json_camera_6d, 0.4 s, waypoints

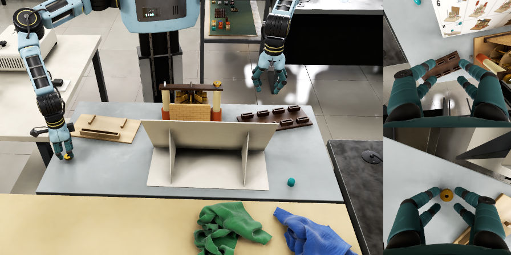R -464 89 1307, 1 75 66, -29 -63 72, 26, tips 19 -21 131, 19 21 131, -19 21 131, -19 -21 131. L 261 -141 1214, 1 76 65, -97 -14 18, 41, tips 19 28 131, 19 -29 131, -19 -29 131, -19 29 131. Base. Camera 1754, -1 -76 -65
{"right": {"position": [-0.464, 0.089, 1.307], "rotation": [-0.957, 0.198, -0.212, -0.290, -0.626, 0.724], "gripper": 0.026, "thumb": [0.019, -0.021, 0.131], "index": [0.019, 0.021, 0.131], "middle": [-0.019, 0.021, 0.131], "ring": [-0.019, -0.021, 0.131]}, "left": {"position": [0.261, -0.141, 1.214], "rotation": [-0.232, 0.639, -0.734, -0.973, -0.144, 0.182], "gripper": 0.041, "thumb": [0.019, 0.028, 0.131], "index": [0.019, -0.029, 0.131], "middle": [-0.019, -0.029, 0.131], "ring": [-0.019, 0.029, 0.131]}, "base": [0.000, 0.000, 0.000]}

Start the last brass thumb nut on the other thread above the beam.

{"right": {"position": [-0.462, 0.101, 1.317], "rotation": [-0.957, 0.196, -0.212, -0.289, -0.626, 0.724], "gripper": 0.017, "thumb": [0.019, -0.017, 0.131], "index": [0.019, 0.017, 0.131], "middle": [-0.019, 0.016, 0.131], "ring": [-0.019, -0.016, 0.131]}, "left": {"position": [0.261, -0.141, 1.214], "rotation": [-0.232, 0.639, -0.734, -0.973, -0.144, 0.181], "gripper": 0.042, "thumb": [0.019, 0.029, 0.131], "index": [0.019, -0.029, 0.131], "middle": [-0.019, -0.029, 0.131], "ring": [-0.019, 0.029, 0.131]}, "base": [0.000, 0.000, 0.000]}
